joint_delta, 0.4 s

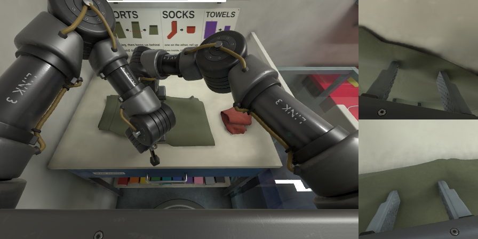R joints 93 -22 -116 55 -64 -4 -14, 608 114 162, 37 2 -93, 6 -100 0, 60. L joints 104 -8 -131 133 -72 -36 53, 427 103 161, 50 3 -86, -5 100 0, 60. Torso joints 672. Base. Head 0 54. Camera 122 0 696, 58 0 -81, 0 -100 0

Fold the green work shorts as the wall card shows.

R497499498496502500498490 L496502499496502498494491 B500500500 E500500
